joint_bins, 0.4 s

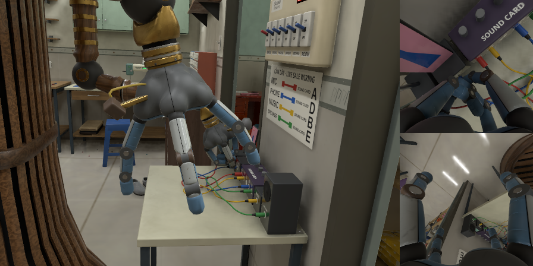R joints 106 76 -127 133 43 -63 -50, 398 -458 1048, 25 0 -97, 1 100 0, 195, tips 0 -110 179, 109 0 179, 0 109 179, -109 0 179. L joints 17 -6 -27 92 0 -58 101, 609 116 825, 46 -11 -88, 1 -99 14, 3, tips 0 -2 165, -27 0 110, -2 -24 166, 15 0 140. Torso joints 613. Base. Camera 356 -945 1248, 11 96 -26, 99 -10 4

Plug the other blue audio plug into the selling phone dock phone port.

128 128 128 128 128 128 128 255 128 128 128 128 128 128 128 128 128 128 128 128 128 128 129 127 131 129 125 0 128 128 128 128 128 128 128 128 128 128 128 128 128 128 128 128
